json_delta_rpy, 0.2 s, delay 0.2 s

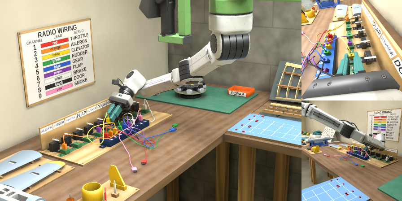R 921 -18 67, -2 82 -57, 100 7 6, 17. Base. Camera -406 1360 756, 59 -74 -31, -79 -61 -3

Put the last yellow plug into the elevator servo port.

{"arm": {"position": {"x": -1.8, "y": 0.3, "z": -2.0}, "rotation": {"roll": 0.0, "pitch": 0.3, "yaw": 0.0}, "grip": 0.00}}
